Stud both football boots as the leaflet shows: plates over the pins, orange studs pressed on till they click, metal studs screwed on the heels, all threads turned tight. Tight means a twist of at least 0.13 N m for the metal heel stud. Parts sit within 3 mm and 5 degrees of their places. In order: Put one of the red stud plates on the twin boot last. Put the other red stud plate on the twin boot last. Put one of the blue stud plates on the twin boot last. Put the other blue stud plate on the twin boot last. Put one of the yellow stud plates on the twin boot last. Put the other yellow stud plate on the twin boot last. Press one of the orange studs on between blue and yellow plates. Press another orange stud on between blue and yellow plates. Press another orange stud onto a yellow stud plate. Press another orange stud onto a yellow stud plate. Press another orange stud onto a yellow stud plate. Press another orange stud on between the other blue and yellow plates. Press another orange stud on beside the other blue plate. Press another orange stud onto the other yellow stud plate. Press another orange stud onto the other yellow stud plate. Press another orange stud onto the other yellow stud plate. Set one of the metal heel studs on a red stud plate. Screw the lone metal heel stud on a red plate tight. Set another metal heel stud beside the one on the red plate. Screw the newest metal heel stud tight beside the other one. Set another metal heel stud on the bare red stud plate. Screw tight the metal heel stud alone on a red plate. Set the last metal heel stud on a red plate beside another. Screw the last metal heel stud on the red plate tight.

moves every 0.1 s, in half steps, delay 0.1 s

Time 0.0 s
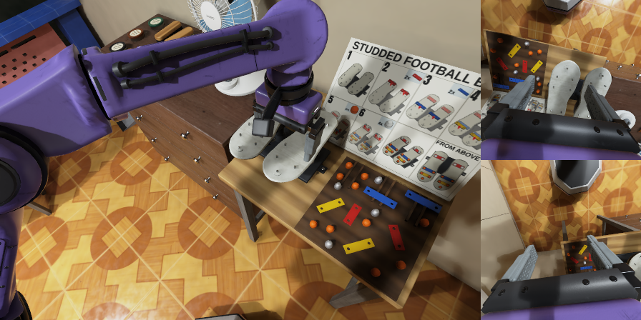C556 R537587230500600500422500562094e558552151 L510598324500600500422500562094e438537281

hold
R500496500 L500496500
R500484500e500484500 L500484500e500484500
R500468500e500468500 L500468500e500468500
R500450500e500452500 L500450500e500452500
R498436500e498440500 L498436500e500444500
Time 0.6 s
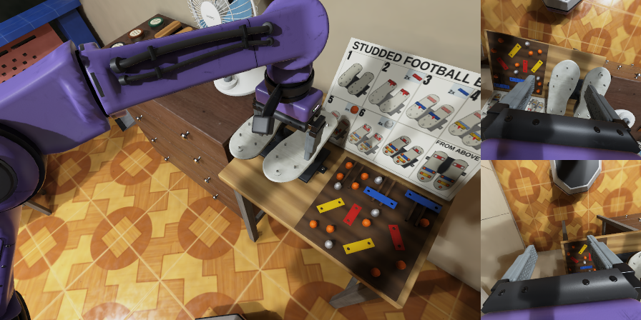C556 R538584230500600500422500562094e557548151 L510595324500600500422500562094e438533281

R498432500e498438500 L498432500e500442500
R500436500e498438500 L500436500e500442500
R500440500e498440500 L500438500e500442500
R500442500e500442500 L500442500e500442500
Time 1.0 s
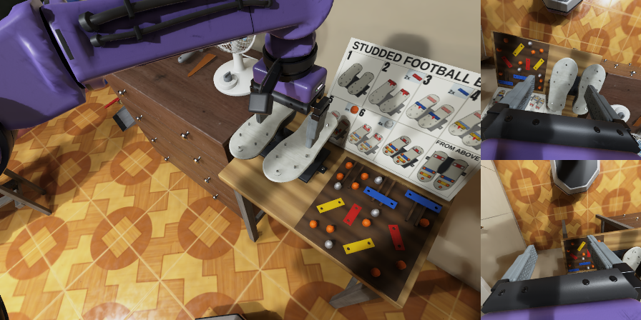C556 R537575230500600500422500562094e557541151 L510586324500600500422500562094e438526281

R500442500e500442500 L500442500e500442500
R500442500e500444500 L500444500e500442500
R500442500e500442500 L500442500e500442500
R500444500e500444500 L500444500e500442500
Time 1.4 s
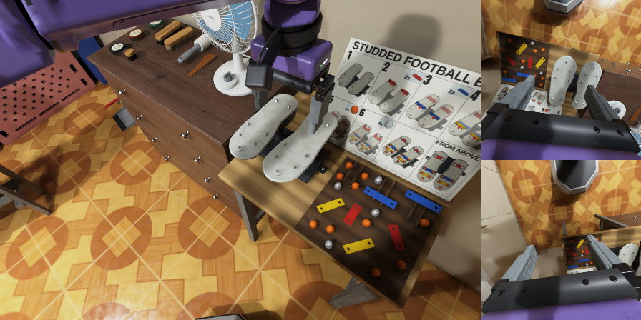C556 R538564230500600500422500562094e557529151 L510576324500600500422500562094e438515281

R500452500e502448498 L500452500e500442500
R498468500e504462498 L500468500e500454500
hold
R500494500 L500494500
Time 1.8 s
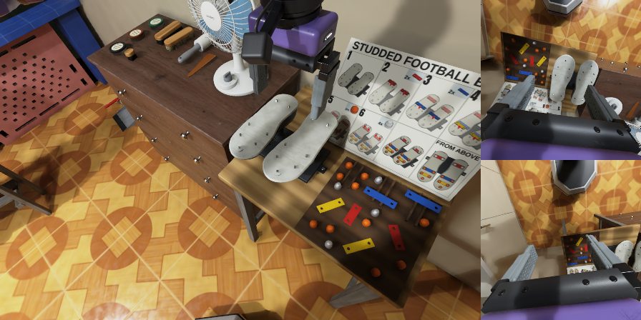C556 R537558230500600500422500562094e557523151 L510569324500600500422500562094e438508281

hold
hold
hold
hold
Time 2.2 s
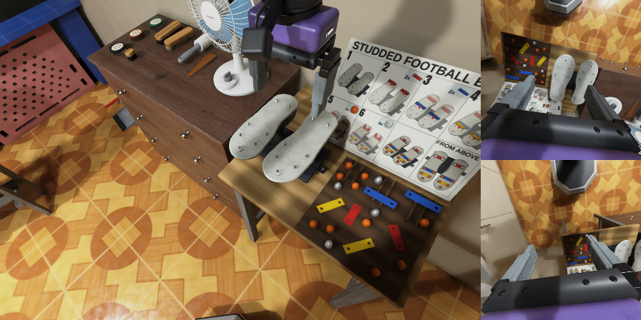C556 R538557230500600500422500562094e558522151 L510569324500600500422500562094e438507281

B501500503
B502500510
B505500522
L498500504 B507500535
R498500506 B510500547
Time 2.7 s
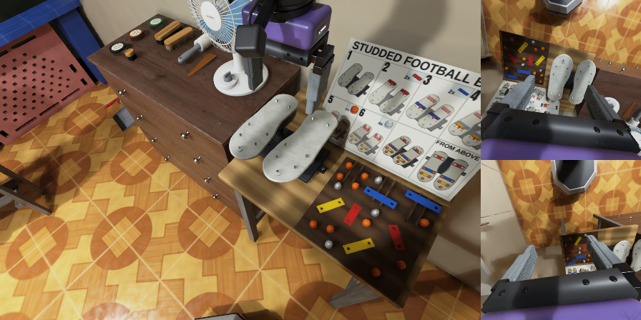C556 R537557233500600500420500560094e559522155 L507568327500600500420500560094e436507282

L496502506 B512501556
B514501565
L496500502 B515501571
B517501576
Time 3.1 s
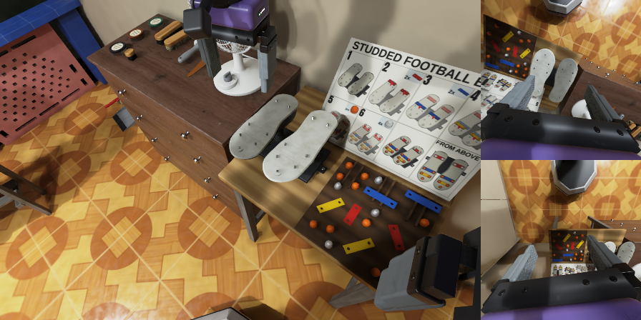C556 R532557253500600500412500547094e566522179 L488568340500600500412500547094e425507285

B518501580
R498498502 B518501582
B517501582
B517501580
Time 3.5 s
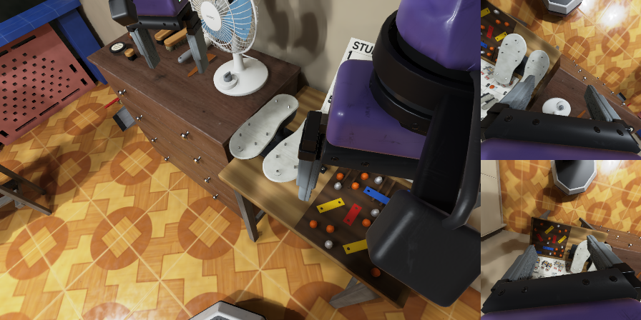C556 R518557282500600500403500523094e570522223 L453568355500600500403500523094e404506285

B517501577
B515501571
B513501563
B512501553
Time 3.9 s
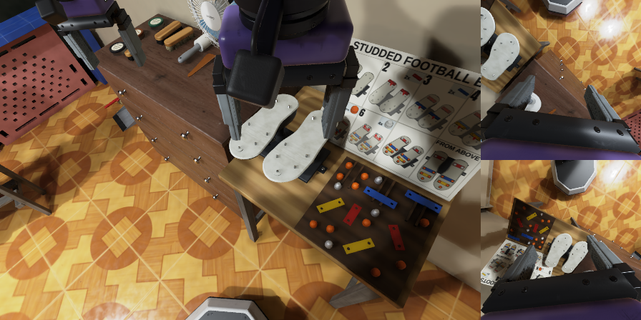C556 R501557303500600500400500501094e564522255 L421569360500600500400500501094e389507281

R502500496 B510501543
L502498498 B507501532
L504500498 B504500521
L504498498
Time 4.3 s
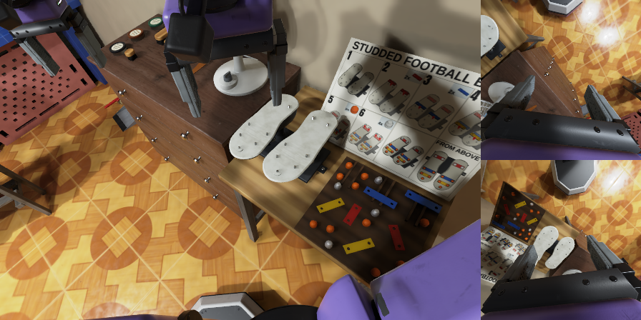C556 R490557312500600500401500490094e559522270 L404569360500600500401500490094e382507278

R504498496 L506498498
hold
hold
R500500500
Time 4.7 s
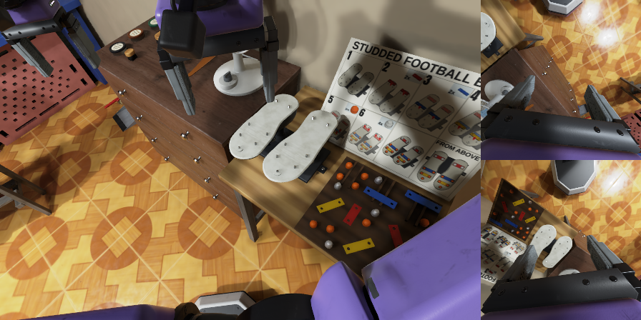C556 R490557312500600500401500489094e559522271 L404568360500600500401500489094e383507279

hold
hold
hold
hold
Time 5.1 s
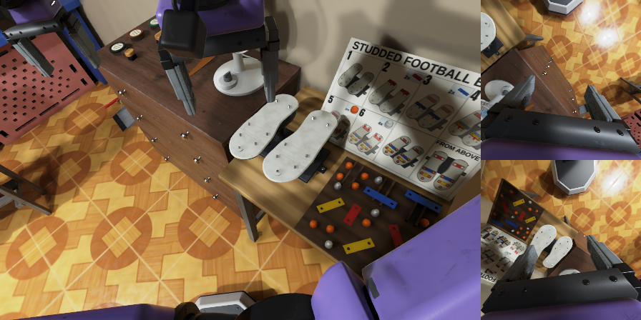C556 R489557313500600500401500489094e559522270 L403568360500600500401500489094e383507279

R513508509
R529518518
R554532526
R576542530500502500460
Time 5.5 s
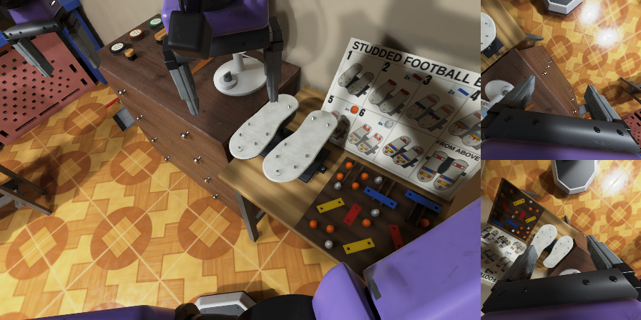C556 R492558314500600500401500489094e561525270 L403568360500600500401500489094e383507279

R600554526500502500460
R619562521500502500460
R627568514500504500479
R632572508
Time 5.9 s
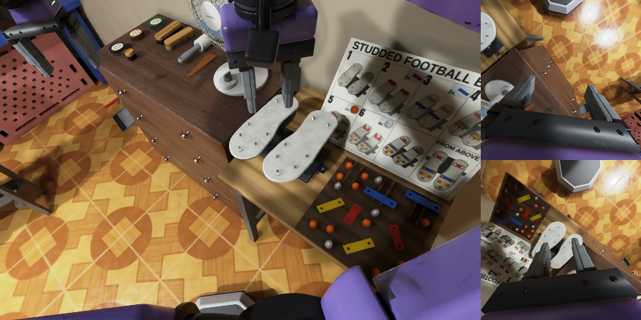C556 R507567318499600500401499490033e569537264 L404568360500600500401500489094e383507279

R630574500500504498500
R631576494500504498500
R627580486500506498500
R626584480500506498500e512616423
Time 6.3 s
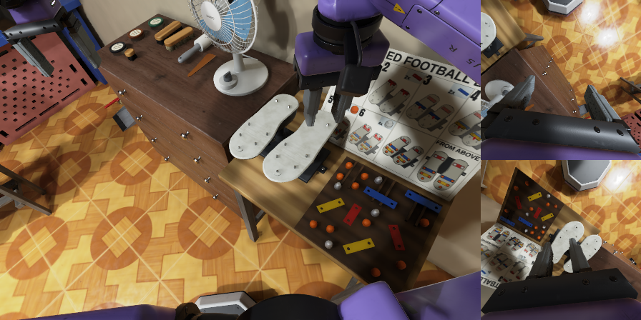C556 R526577318499600500400499492033e574552257 L404568360500600500401500489094e383507279

R622586473500506498500e502604418
R621590469500506498500e495586413
R617592465500506498500e489574411
R611598462498506498500e485564411
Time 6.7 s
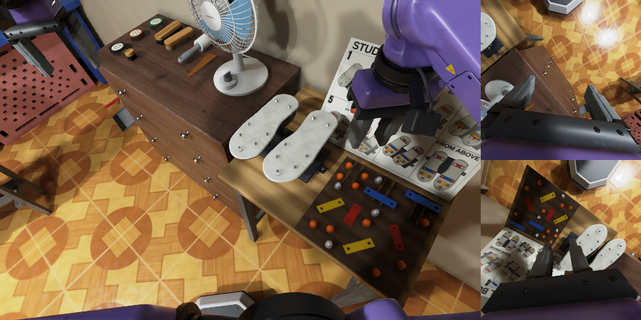C556 R545590315499600500400499494033e576570244 L404568360500600500401500489094e383507279

R603604460498506498500e481556414
R598610457500506496500e472562422
R590616457500506496500e461578431
R580622456500506498500
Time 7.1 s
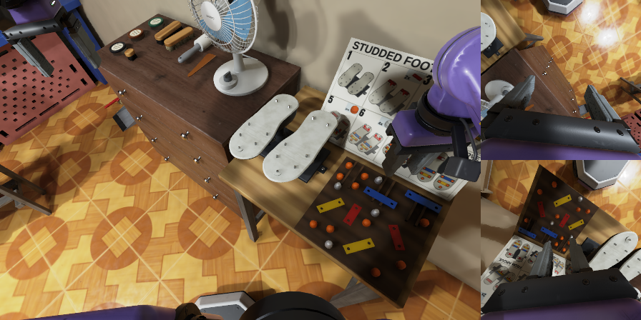C556 R562606309499600500400499498033e573580231 L404568360500600500401500489094e383507279

R567628459500506498500e450580446
R557634460500506500500e454562448
R545640463e460544451
R535638469500504498500e469524456
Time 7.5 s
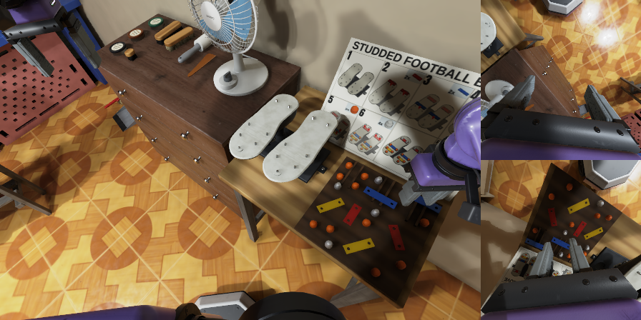C556 R573626302499600500400499501033e565592222 L404568360500600500401500489094e383507279

R524620476e483506467
R515596483e496492476
R509590489502502498500e505482484
R505590492e511478491
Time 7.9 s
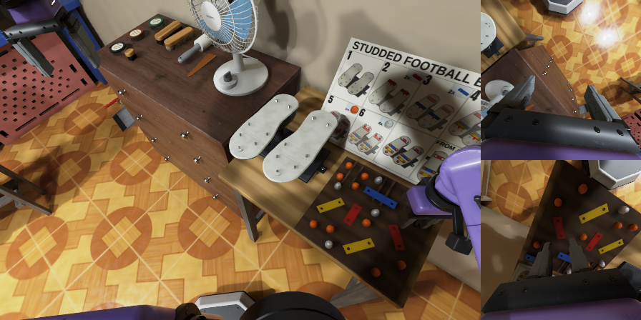C556 R578647298499600499400499503033e562594216 L404568360500600500401500489094e383507279

R502570494e508482495
hold
hold
R500504500
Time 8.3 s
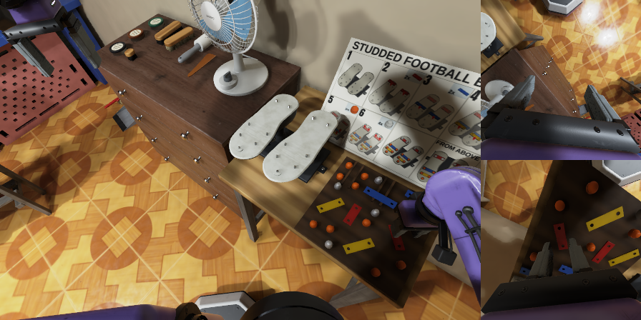C556 R578658297500600500400500503033e563592215 L404568360500600500401500489094e383507279

hold
hold
R498514498
R498528498
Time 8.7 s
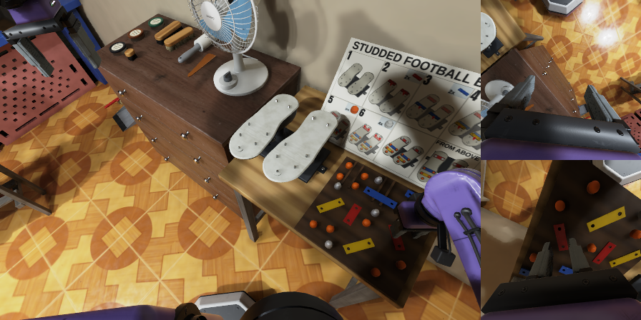C556 R578658297500600500400500504033e563592215 L403568360500600500401500489094e383507279

R496540498
R498542500
R498538500e507494509
R500530500e511486509
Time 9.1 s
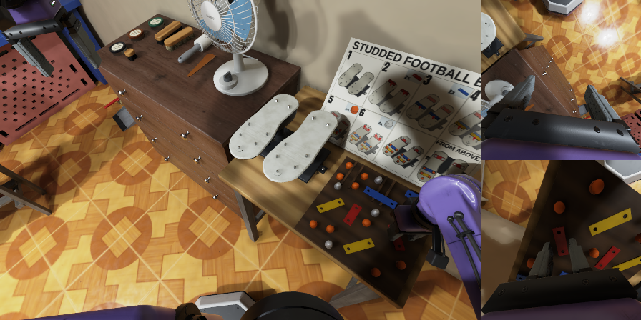C556 R578664297500600500400500504033e563592216 L404568360500600500401500489094e383507279

R500522498
R500514498
hold
hold
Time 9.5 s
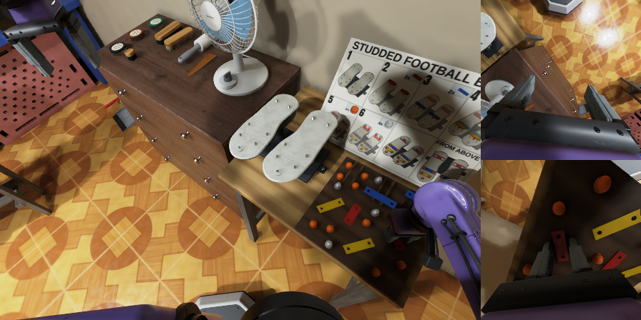C556 R578667297500600500400500503033e564591217 L404568360500600500401500489094e383507279

hold
R500502500500502500467
hold
hold
